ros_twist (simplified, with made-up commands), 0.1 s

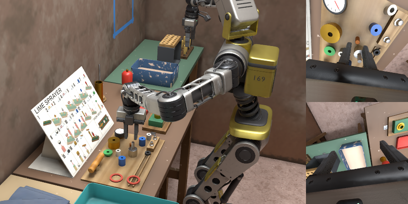R 312 -346 280, 0 0 -100, 0 100 0, 110. L 392 298 76, 0 0 -100, -99 -14 0, 28. Base. Camera -106 1689 1021, 25 -85 -47, -95 -30 4

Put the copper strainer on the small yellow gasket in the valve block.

right_twist: {linear: {x: 0.000, y: 0.000, z: 0.000}, angular: {x: 0.00, y: 0.00, z: 0.00}}
right_gripper: {position: 0.110}
left_twist: {linear: {x: -0.007, y: -0.007, z: -0.100}, angular: {x: 0.00, y: 0.00, z: 0.00}}
left_gripper: {position: 0.028}
cmd_vel: {linear: {x: 0.000, y: 0.000}, angular: {z: 0.00}}
